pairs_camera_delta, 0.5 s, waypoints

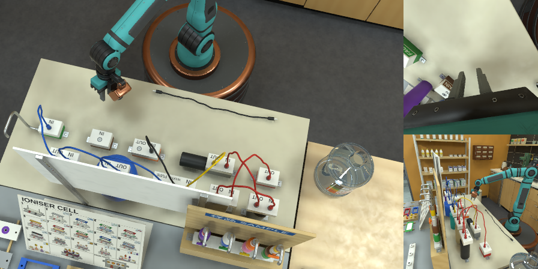R -373 -153 1764, -16 56 81, 64 -57 52, 27. Base. Camera 2494, 5 -33 -94

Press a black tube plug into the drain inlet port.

position x=+177 y=-36 z=+30 rotation rx=+23.7 ry=-21.8 rz=-15.2 | base forward=+0 left=+0 turn_left=+0.0
